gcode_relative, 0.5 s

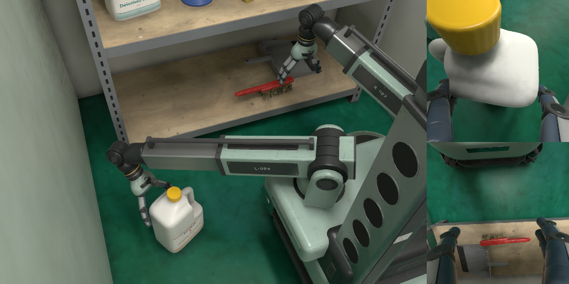R 483 23 397, 0 0 -100, 0 100 0, 126, tips 0 -75 146, 12 74 147, -12 74 147. L 251 615 179, -47 -36 -80, -61 79 0, 126, tips 0 74 146, 12 -73 147, -12 -73 147. Camera -479 667 1424, 59 -19 -78, -32 -95 -1

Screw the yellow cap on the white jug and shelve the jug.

T2 G91 G1 X-0.7 Y-0.3 Z-1.3 A-0.1 B0.1 C-0.1 S118.7
T2 M100 (thumb) 0.0 -7.2 0.1
T2 M100 (middle) 0.0 7.6 0.2
